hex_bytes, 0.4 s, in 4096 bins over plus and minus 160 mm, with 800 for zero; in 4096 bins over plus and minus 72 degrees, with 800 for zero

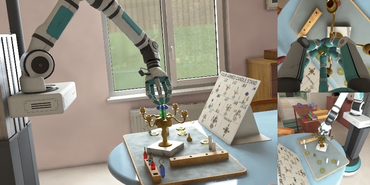R 74 301 1482, 13 89 -45, 7 44 90, 28, tips 0 -23 148, 21 -8 146, 12 17 145, -14 16 145, -21 -8 148. Base. Camera 543, -2 17 99, 100 9 0

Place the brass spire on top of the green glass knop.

800800800800800800BE08007D97F883B7FD80C84E8618107D584D80B7CC7F37F9800800800
